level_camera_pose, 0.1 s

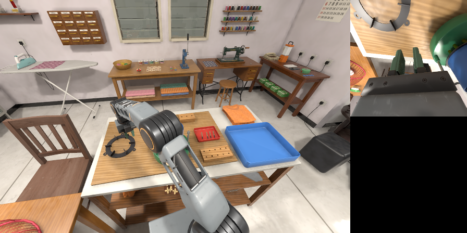R -254 557 511, 1 100 -1, 88 0 48, 22. Base. Camera 744, 0 64 76, 100 0 0
R437639378501600499588500548022 B500500500

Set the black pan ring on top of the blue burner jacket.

R428649377500600499584500555022
